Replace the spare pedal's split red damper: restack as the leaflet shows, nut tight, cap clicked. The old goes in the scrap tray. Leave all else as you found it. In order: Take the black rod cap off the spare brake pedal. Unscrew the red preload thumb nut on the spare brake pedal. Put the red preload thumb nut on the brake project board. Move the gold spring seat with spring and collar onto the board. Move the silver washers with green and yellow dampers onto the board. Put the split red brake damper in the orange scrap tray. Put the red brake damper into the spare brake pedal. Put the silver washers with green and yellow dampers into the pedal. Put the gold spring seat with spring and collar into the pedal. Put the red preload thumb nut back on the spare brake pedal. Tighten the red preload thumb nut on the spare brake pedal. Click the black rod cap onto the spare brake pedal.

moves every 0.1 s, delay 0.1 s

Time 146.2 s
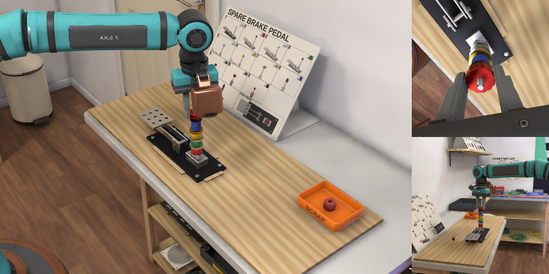C535 R491682533500600500599500515033

R499499499500575500500
R499499500500575500500
R499499500500569500500
R499499500500560500500
R499499500500544500510
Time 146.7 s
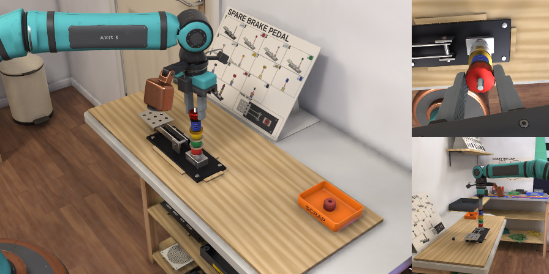C535 R491682533500600500566500424033

R499499500500526500509
hold
R498498499
R498498499500494500500
R498498499500480500500
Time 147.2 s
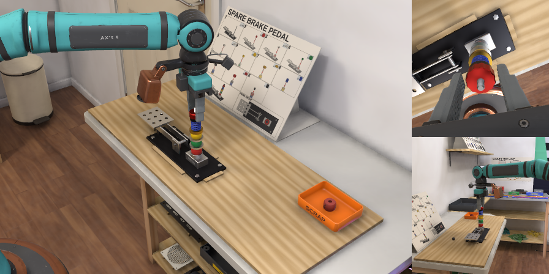C535 R492682533500600500540500408042

R498499500500463500500
R499499500500446500500
R499499500500434500500
R499498500500428500500
R498498499500426500500
